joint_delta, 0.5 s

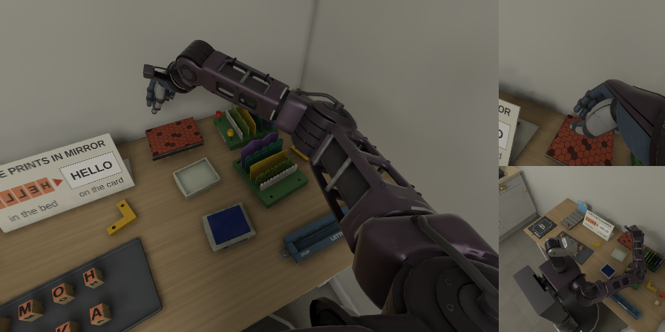R joints 70 21 -62 74 60 -55 52, 650 21 172, -1 53 -85, 100 8 4, 13, tips 13 27 105, 20 52 106, 6 52 105, -9 34 55, -18 33 50. Torso joints 719. Base. Camera 122 -28 553, 57 -22 -79, -36 -93 0

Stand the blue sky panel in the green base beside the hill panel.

R507470499469488506505499t500500500m500500500r500500500l500500500 B500500500
